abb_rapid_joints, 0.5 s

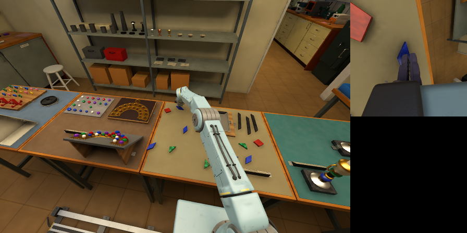R joints -19 77 11 36 -27 47 -71, 812 298 28, 44 16 -88, 90 -10 43, 3. Torso joints 533. Base. Camera 20 198 703, 70 12 -71, 17 -99 0
MoveAbsJ [-18.9,76.5,10.5,35.8,-27.0,46.9,-70.7], vmax, fine, tool0;
g_MoveTo 3.3;
Set_torso [532.7];
Set_base [0.0,0.0,0.0];

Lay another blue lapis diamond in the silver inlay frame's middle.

MoveAbsJ [-20.2,72.7,9.6,41.9,-28.1,59.5,-73.7], vmax, fine, tool0;
g_MoveTo 6.7;
Set_base [0.0,-0.2,0.0];
